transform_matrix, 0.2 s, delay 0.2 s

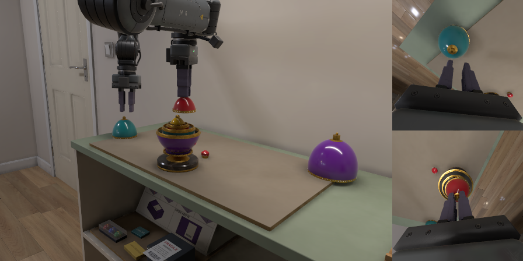R 183 -18 224, 0 0 -100, -77 -64 0, 11. L 172 338 121, -6 -7 -100, 77 -64 -1, 23. Base. Camera -273 -694 335, 57 78 -26, 81 -59 2
right matrix: 0.642 -0.767 0.003 0.183 -0.767 -0.642 0.000 -0.018 0.002 -0.003 -1.000 0.224; gripper: 0.011
left matrix: 0.640 0.765 -0.065 0.172 0.762 -0.644 -0.068 0.338 -0.094 -0.005 -0.996 0.121; gripper: 0.023
base: 0.000 0.000 0.000

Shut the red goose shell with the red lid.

right matrix: 0.642 -0.767 0.001 0.178 -0.767 -0.642 0.002 0.003 -0.001 -0.002 -1.000 0.217; gripper: 0.009
left matrix: 0.641 0.765 -0.068 0.172 0.761 -0.644 -0.077 0.365 -0.103 -0.002 -0.995 0.114
